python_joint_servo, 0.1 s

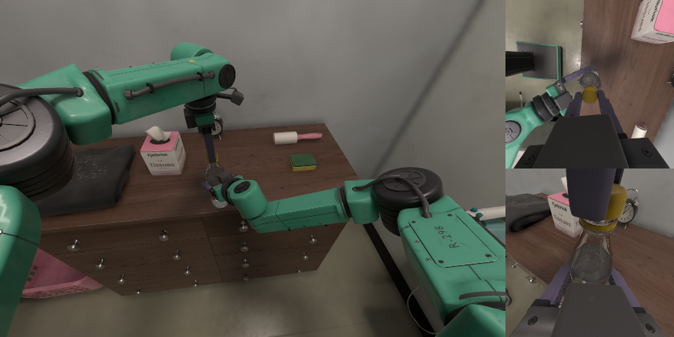R joints 76 26 -116 93 -2 -39 100, 584 57 97, 75 40 -53, 47 -88 0, 60. L joints 113 6 -117 59 122 -82 146, 569 51 222, 0 0 -100, 98 18 0, 30. Torso joints 827. Camera 135 -10 600, 69 -8 -72, -12 -99 0
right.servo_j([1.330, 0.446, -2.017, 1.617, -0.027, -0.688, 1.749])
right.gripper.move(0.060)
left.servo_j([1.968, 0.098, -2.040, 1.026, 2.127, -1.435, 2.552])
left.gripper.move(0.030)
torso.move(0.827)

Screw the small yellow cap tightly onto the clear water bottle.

right.servo_j([1.330, 0.445, -2.018, 1.615, -0.025, -0.685, 1.747])
right.gripper.move(0.057)
left.servo_j([1.944, 0.110, -2.006, 1.030, 2.090, -1.445, 2.143])
left.gripper.move(0.021)
